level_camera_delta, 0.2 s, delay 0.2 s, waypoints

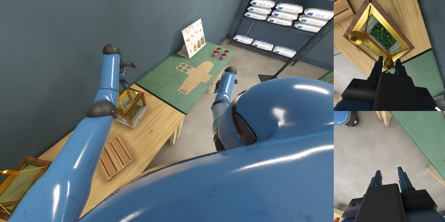R 420 712 615, 0 100 0, -28 0 96, 46. L -269 531 534, 0 100 0, -16 0 99, 36. Base. Camera 816, 0 84 54, 100 0 0

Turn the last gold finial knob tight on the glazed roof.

R500500500500501500500 L500500500500490500464 B500500499
